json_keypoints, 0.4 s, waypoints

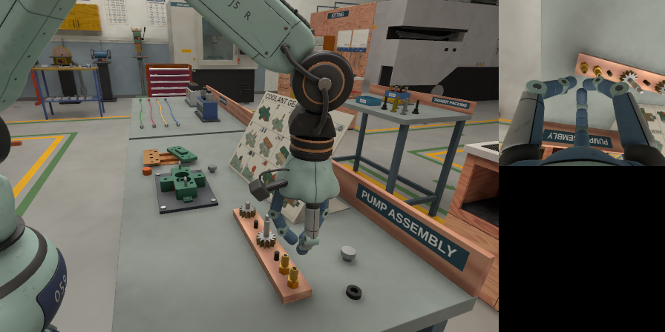R 476 -198 120, -1 1 -100, 25 97 0, 10, tips 0 -18 144, 9 5 143, -9 5 143. Base. Camera 263 -536 409, 32 87 -38, 94 -33 2
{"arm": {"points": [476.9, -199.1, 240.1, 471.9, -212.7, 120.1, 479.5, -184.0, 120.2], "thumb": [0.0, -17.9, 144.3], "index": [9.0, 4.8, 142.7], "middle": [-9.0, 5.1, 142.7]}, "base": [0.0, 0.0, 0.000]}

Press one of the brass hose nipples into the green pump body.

{"arm": {"points": [479.0, -194.6, 218.8, 472.2, -214.9, 98.7, 483.3, -172.9, 98.9], "thumb": [0.0, -19.7, 146.9], "index": [17.1, 10.4, 147.2], "middle": [-17.1, 10.4, 147.2]}, "base": [-0.2, -0.2, 0.000]}
